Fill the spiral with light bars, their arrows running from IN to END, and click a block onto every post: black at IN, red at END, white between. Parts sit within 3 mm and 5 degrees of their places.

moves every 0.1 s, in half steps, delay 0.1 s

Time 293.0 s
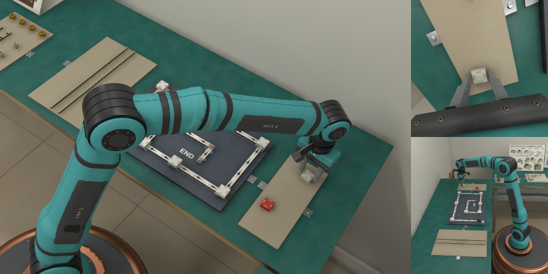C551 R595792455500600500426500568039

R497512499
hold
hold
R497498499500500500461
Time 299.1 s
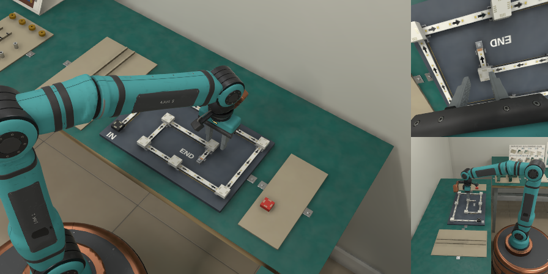C551 R529783472500600500417500556039

R579486403
R580492400499502498500
R581496399
R581502399
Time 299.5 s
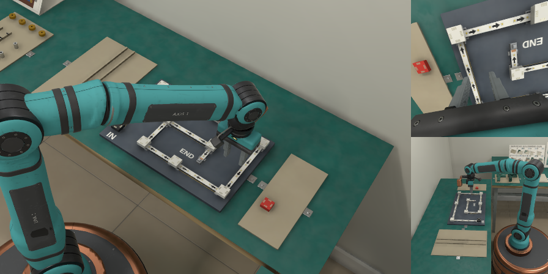C551 R544781454499600500418499557039

R580510400
R576520406
R569526413
R553532433
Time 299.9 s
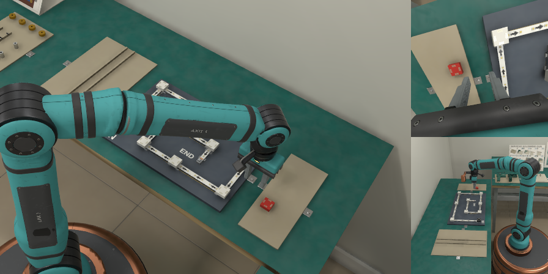C551 R557783437500600501418500557039

R535530453499502498500
R518520475
hold
hold
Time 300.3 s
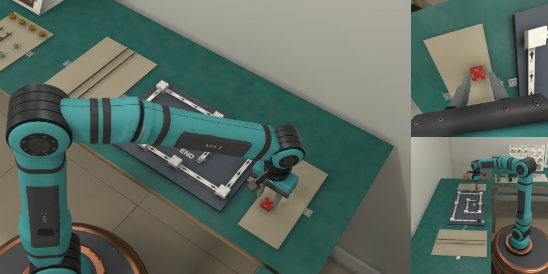C551 R564788429500600500419500558039

hold
R500512500500498500500
R500526500500496500500
R499532498
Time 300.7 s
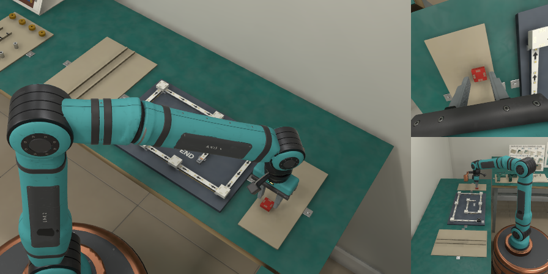C551 R564790429500600500418500557039

R497526499
hold
R497504499
hold
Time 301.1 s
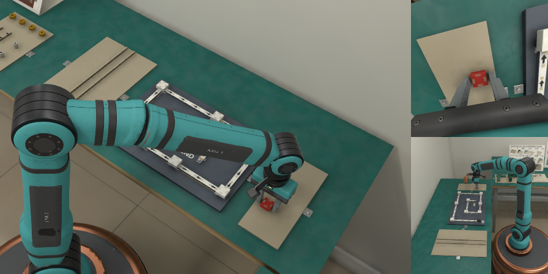C551 R564794429500600500418500557039

R499498498500500500461
hold
hold
hold
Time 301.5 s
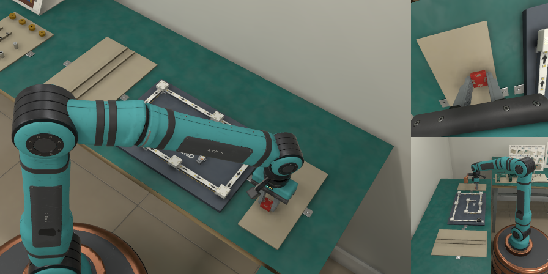C551 R564794429500600500418500557029

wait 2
R497478499
R496460500
R485448509
R469450519
R443456537
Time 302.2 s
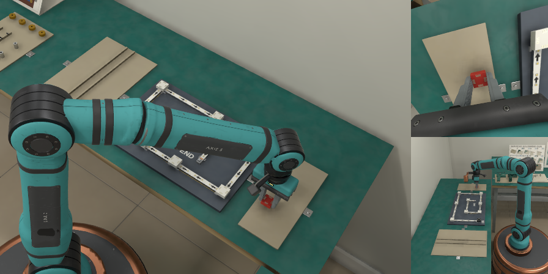C551 R563788430500600500418500557029

R419460552
R403468564
R398476567
R396486568
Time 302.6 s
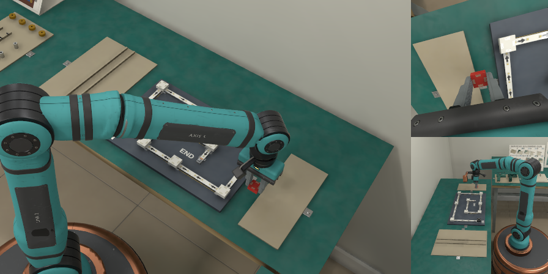C551 R550782439501600499418501557029

R396494568
R395502569
R396508568
R401514565
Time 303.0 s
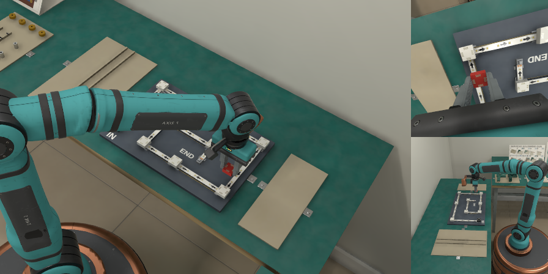C551 R532782451500600499418501557029

R409518558
R429520545
R452518532
R474514516
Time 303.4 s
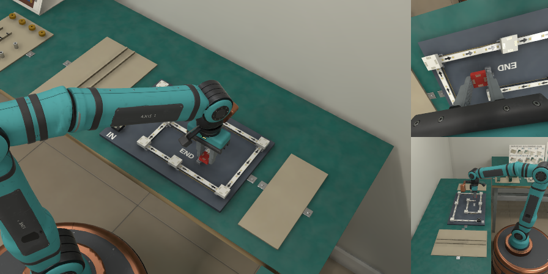C551 R518785461501600499418501557029

hold
hold
hold
R500504500500498500500
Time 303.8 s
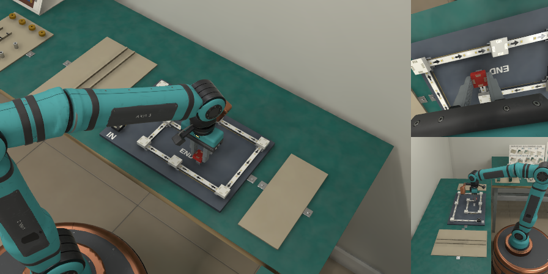C551 R516786462500600500418500557029

R500510500
R497516499
R497516499
R497518499
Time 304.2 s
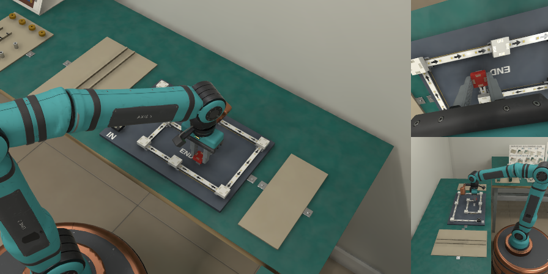C551 R516789462500600500417500556029

R499518498
R499524498
R499530498
R497528499
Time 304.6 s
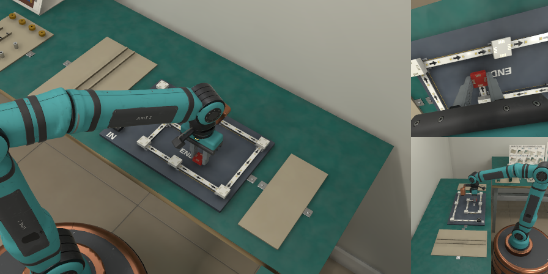C551 R516790462500600500417500556030

R497518499
R497506499
R497492499
R497490499
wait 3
R497492499
R497496499500500500510
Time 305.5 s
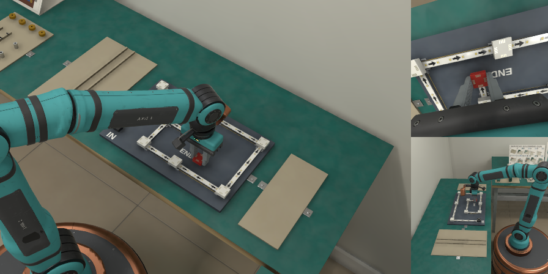C551 R516790462500600500417500556029

hold
hold
hold
R500496500
R499480498
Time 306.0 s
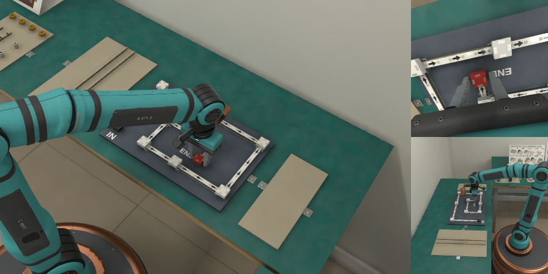C551 R516790462500600500417500556039

R499462498500500500540
R497450495500500500540
R494444490500500500540
R491426482500500500535
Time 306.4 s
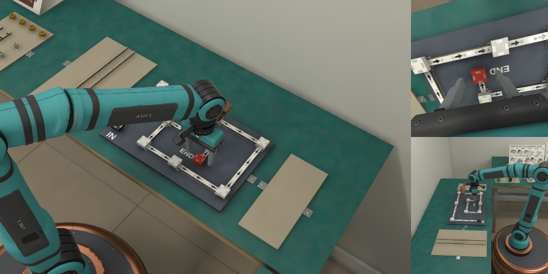C551 R516784462500600500417500556086

R489404474
R488386470
R487380468
R487386471
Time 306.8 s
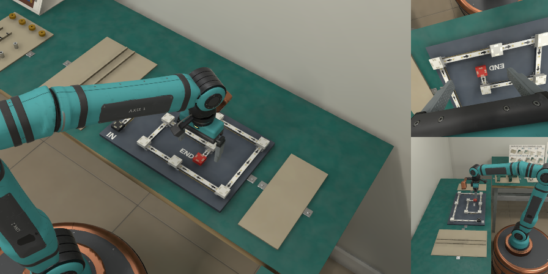C551 R514768458500600500417500556110

R488396472
R491420477
R492444484
R495470491
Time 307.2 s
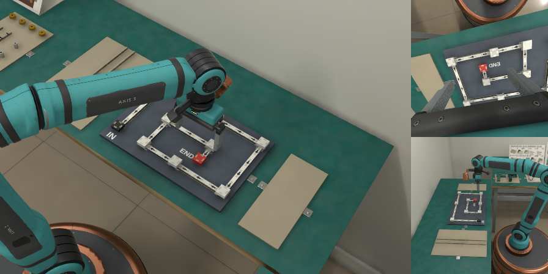C551 R513752454500600500417500556110

hold
hold
R499498498
hold
hold
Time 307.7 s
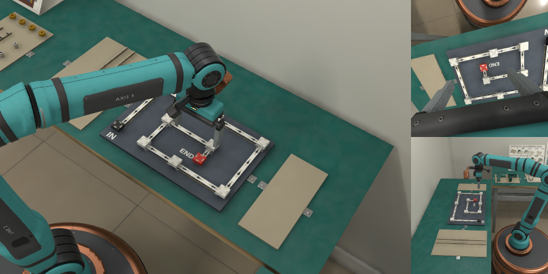C551 R512749453500600500417500556110

hold
R499498498
R501498497
hold
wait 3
